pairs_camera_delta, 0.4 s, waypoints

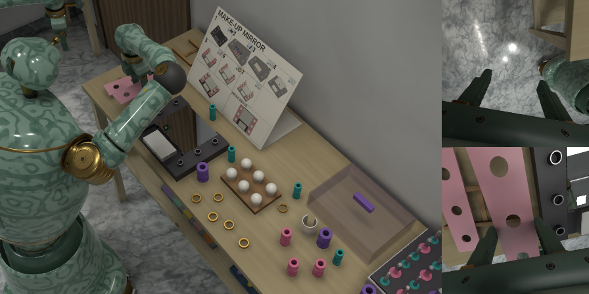R -273 -210 1846, 5 65 76, 61 59 -53, 57. L -572 -389 1980, -1 63 77, 26 75 -61, 71. Base. Camera 1438, 0 -61 -79

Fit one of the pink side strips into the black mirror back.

R: position x=+7 y=+13 z=-16 rotation rx=-5.8 ry=-5.0 rz=-14.5 grip=-9 | L: position x=-6 y=-26 z=+20 rotation rx=+1.5 ry=-18.4 rz=-23.8 | base forward=+0 left=+0 turn_left=+0.0
